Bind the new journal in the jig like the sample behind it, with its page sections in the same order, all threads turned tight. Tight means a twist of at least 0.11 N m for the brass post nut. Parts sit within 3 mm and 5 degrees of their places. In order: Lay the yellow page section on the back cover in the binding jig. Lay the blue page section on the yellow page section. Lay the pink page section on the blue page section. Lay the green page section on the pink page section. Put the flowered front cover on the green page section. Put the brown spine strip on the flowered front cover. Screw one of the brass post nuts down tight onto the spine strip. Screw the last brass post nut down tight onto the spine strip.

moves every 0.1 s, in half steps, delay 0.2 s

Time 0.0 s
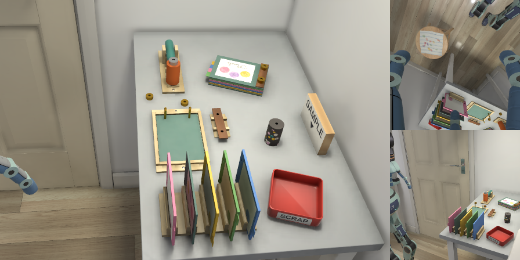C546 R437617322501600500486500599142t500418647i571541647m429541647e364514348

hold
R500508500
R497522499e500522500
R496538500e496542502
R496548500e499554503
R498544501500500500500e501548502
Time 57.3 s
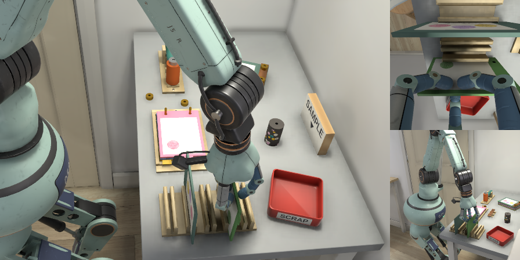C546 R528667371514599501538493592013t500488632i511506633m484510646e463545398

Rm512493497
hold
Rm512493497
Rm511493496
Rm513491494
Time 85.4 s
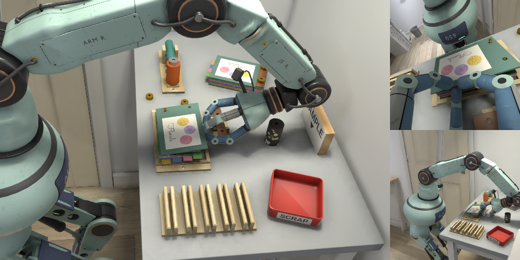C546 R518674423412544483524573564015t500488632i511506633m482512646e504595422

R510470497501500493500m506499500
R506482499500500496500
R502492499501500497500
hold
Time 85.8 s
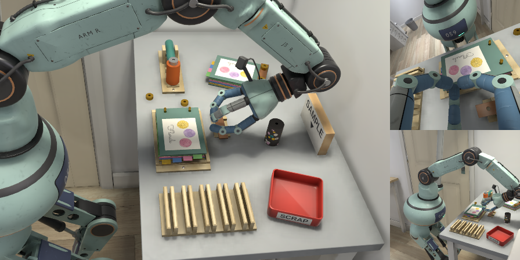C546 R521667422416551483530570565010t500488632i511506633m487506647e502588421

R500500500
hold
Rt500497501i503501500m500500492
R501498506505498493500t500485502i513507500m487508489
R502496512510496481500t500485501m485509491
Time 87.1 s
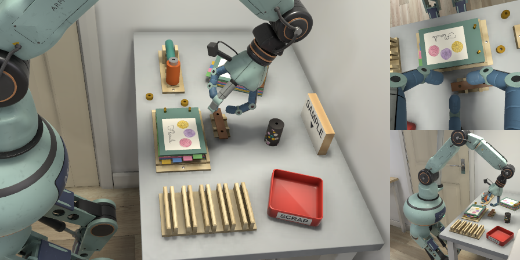C546 R524665432458590491545529584038t500473633i524513633m476513633e481559421

R503508523510488460500
R501516515508490473500
R502520508504494486500
R502516504502498495500
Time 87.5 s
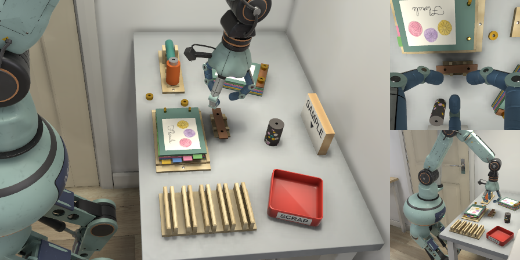C546 R525666439494600498540504591038t500473633i524513633m476513633e466547420

R503510501
hold
hold
hold
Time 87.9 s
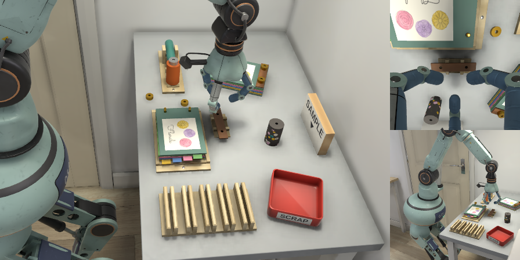C546 R526669440500600500538500593038t500473633i524513633m476513633e465547420

R500510500
R499522498
R499538498500498500500
R499550498
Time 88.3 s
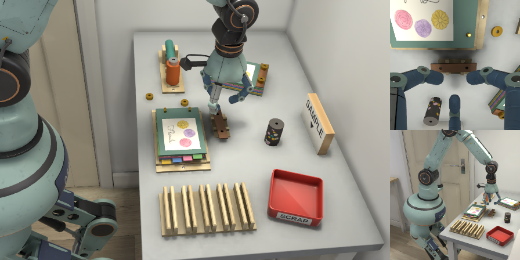C546 R526670440500600500538500593038t500473633i524513633m476513633e466547420

R499552498500498500500
R501550497
R501542497
R499532498
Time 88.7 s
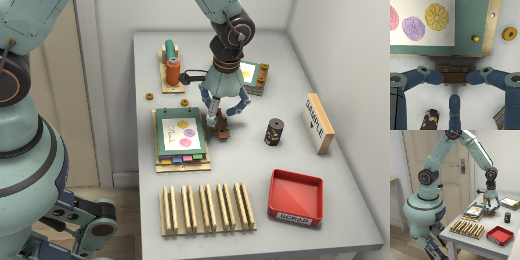C546 R526681439500600500537500593038t500473633i524513633m476513633e472551422

R500520500
R500510500
hold
hold
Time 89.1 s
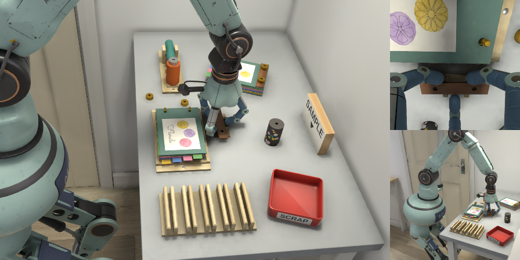C546 R526687439500600500537500593038t500473633i524513632m476513633e476555423

Rt500505500i496498500m505498500
hold
Rm505498500
R500502500t500503500i496498500m505497499
Rm500500499
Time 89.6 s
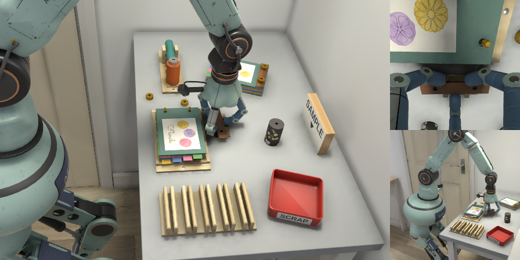C546 R526687439500600500537500593031t500477632i521512632m480512633e476555423

Rt500498500i496498500
Ri496498500
Ri496498501
Rt500501500i499500500m502499499
Rt500504499i497499498m505497498
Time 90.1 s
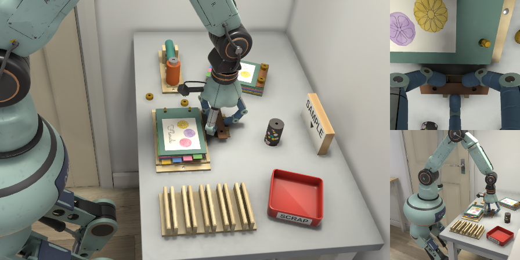C546 R526687439500600500537500593029t500476632i518509632m479512633e476555423

Rt500505498i496498497m506496497
hold
Rt500503499i497499498m505497498
Ri497501499
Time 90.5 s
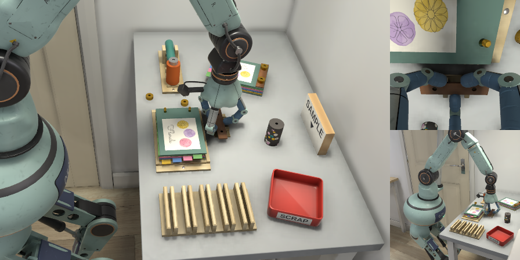C546 R526687439500600500537500593026t500478631i517508631m480512632e476555423

Ri496501498m506497497
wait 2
R500498500
R500492500
R496480500
R491468500
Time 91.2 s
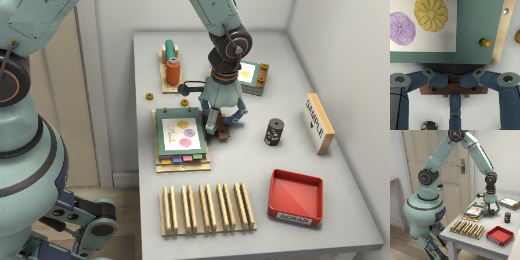C546 R526687439500600500537500593025t500479631i516507631m480512632e476555423

R484460500500508500500t500502499i497501499m506496497
R474456498499520503500
R470466498499540503500
R467480497500558500500
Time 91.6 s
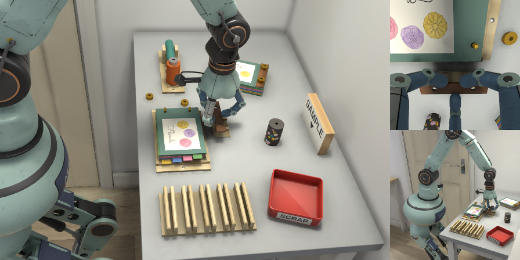C546 R523679439500600500541500591025t500480631i516507630m480512632e471551422

R465490498500572500500
R462496498498580501500
R462500498498582501500
R462500498500584500500
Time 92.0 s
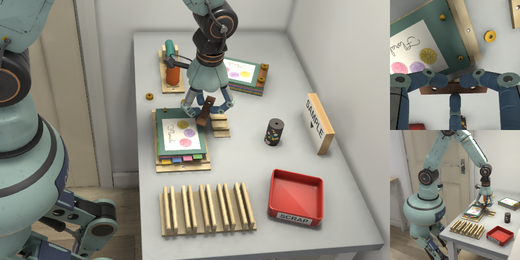C546 R515675439500600500578500563024t500480631i516507630m480512632e464546420

R462498498500584500500
R462498498500582500500
R468500499500572500500i497502500m506495496
R472500499500560500500
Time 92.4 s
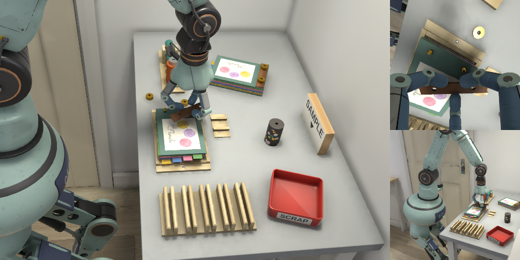C546 R507675438500600500600500504024t500480631i516507630m480512632e459543419

R481500499500544500500
R488500499500526500500i497500499m506496497
R495500498499512503500
hold
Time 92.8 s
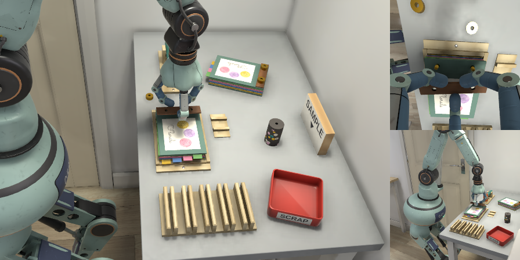C546 R502675438500600500593500464024t500480631i516507631m480512632e456541419

R500500500500500500500
hold
hold
R500502504499500498500
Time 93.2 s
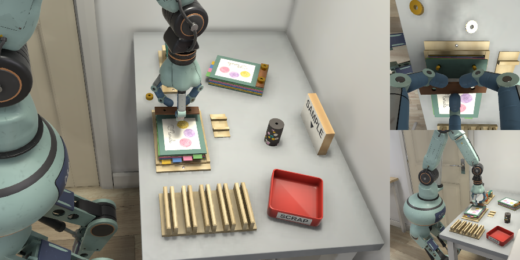C546 R501675438500600500592500462024t500480631i515507631m480512633e456541419

R500504509496500497500
R500506516494500497500
R501506522493500495500
R500508525494500494500
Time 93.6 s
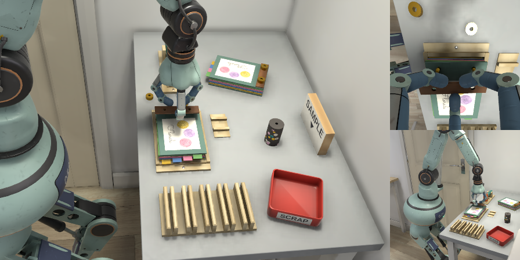C546 R501676439501600498592498462024t500480631i515507631m480512633e456541419

R500510521494502494500
R499508512
R501508506499500498500
R501506502i497501499
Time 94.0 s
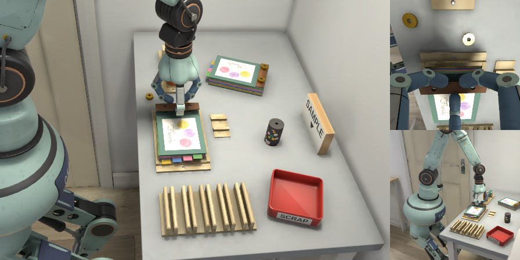C546 R501678444505600493592493461024t500480631i515507631m480512633e457542423

R500504500
R499502498
R501502497
hold
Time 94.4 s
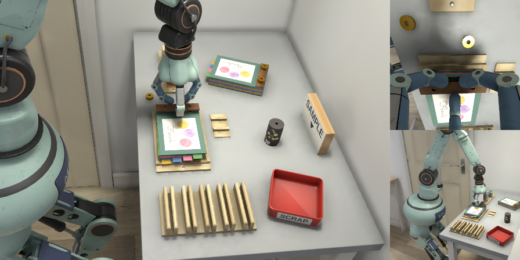C546 R501679444505600493592492461024t500480631i515507631m480512633e458543424

R501502502
Rt500500501i499502500m505498497
hold
R498500501t500501500
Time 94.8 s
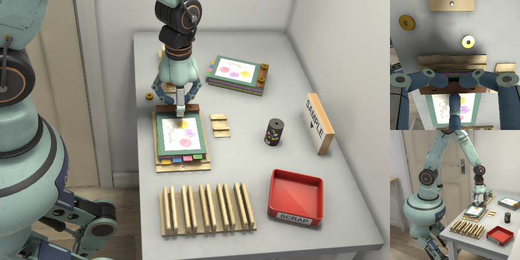C546 R501679444505600493592492461024t500480631i515507631m480512633e459543424

R498502501t500501499
R497502499i498501499
R499502498m505497497
hold
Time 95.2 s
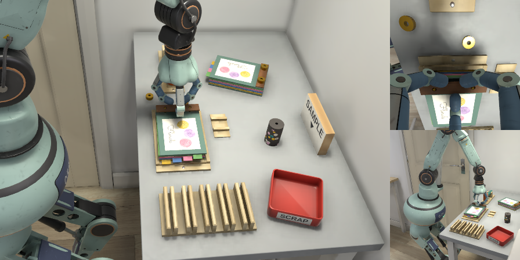C546 R501679444505600493592492461024t500480632i516507631m480512633e459543424

R502502499i497501499
hold
hold
hold
R500502500
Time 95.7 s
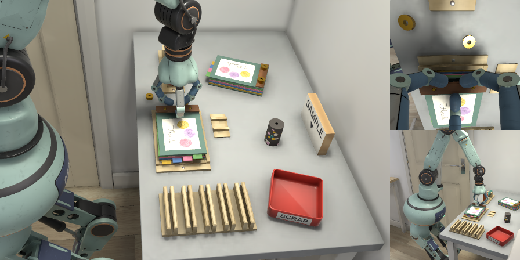C546 R501680444505600493592492461024t500480632i516507631m480512633e459544424

R500504500m506496497
R500508500
R500508500
R500506500t500502499
R500504500
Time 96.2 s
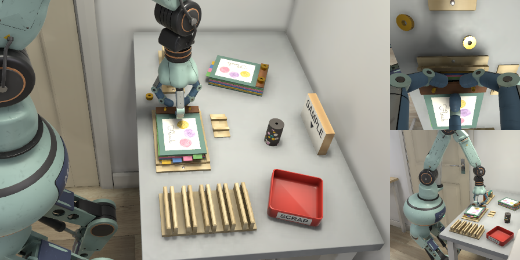C546 R501681444505600493592492461024t500480632i516507631m480512633e460544424

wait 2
Rt500501499i498500499m503498498
Rt500500501i499500500m501500500
Rt500498500i502501500m498501500
Rt500495500i504502500m496502500
Rt500492501i508505501m494503500
Rt500492501i507505501m496502500
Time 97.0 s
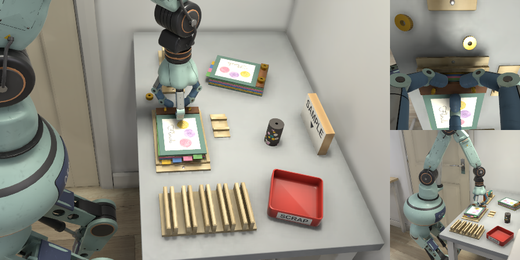C546 R501681444505600493592492461026t500479632i516507631m479512632e460544425

Rt500496500i505504501m499500500
Rt500499500i502503501
hold
hold
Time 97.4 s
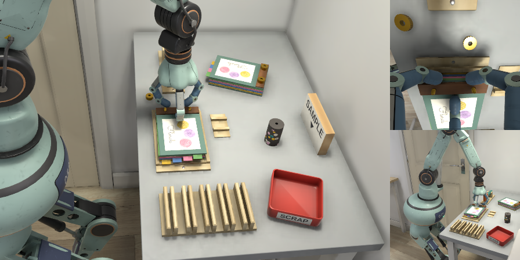C546 R501682444505600493592492461040t500471632i523512632m475514632e460545425

Rt500501500
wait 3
R500496500
R500490500
R499480503500492500500
R497468504499480503500
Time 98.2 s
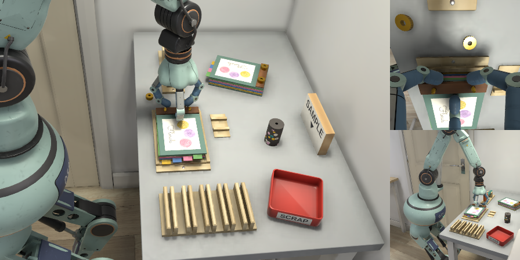C546 R501681444505600493592492461039t500472632i524514632m475514632e460544424

R494460506500458504500
R490456510502430508500
R486458512503412510500
R486460512503408510500
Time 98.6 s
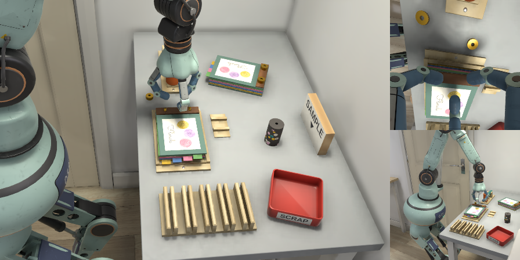C546 R500673445505600495599495485039t500472632i524514632m475514632e455541422

R485462515504404507500
R480470518503404505500
R476478522502402504500
R471488527502406504500
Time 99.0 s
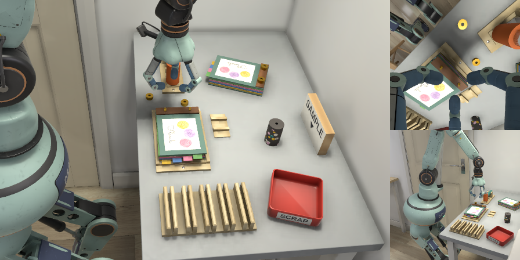C546 R497665448502600499585499553039t500472632i524514632m475514632e448538418

R470498528501406502500
R468506529501402502500
R471512527501404502500
R474520523500404500500
